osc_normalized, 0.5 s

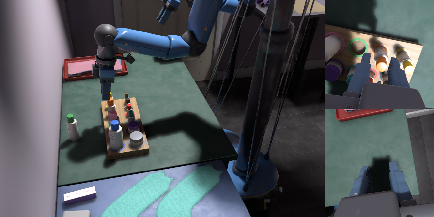R 415 -65 1006, 40 29 -87, 59 -81 0, 30. L 398 498 930, 9 7 -99, 59 -80 0, 30. Base. Camera -150 1286 1565, 30 -74 -60, -92 -38 1

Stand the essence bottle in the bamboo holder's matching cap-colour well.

[0.000, 0.000, 0.000, 0.000, 0.000, 0.000, 0.35, 0.288, 0.566, 0.015, 0.024, -0.028, 0.001, 0.24, 0.000, 0.000, 0.000]
